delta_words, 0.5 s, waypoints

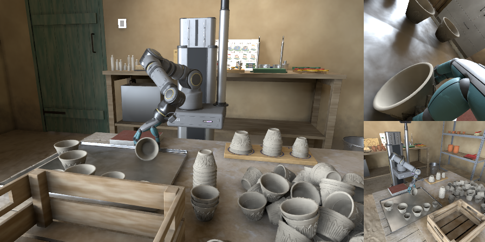R -131 336 911, 0 100 -2, -100 0 -4, 66, tips 12 0 105, 18 81 106, 3 76 105. Base. Camera 379, 0 25 97, 100 0 0

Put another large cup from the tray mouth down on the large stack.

R left 1 down 3 near 1 tipnear 41 tipright 1 open 14t500493500i500506499m500511500 B500500500
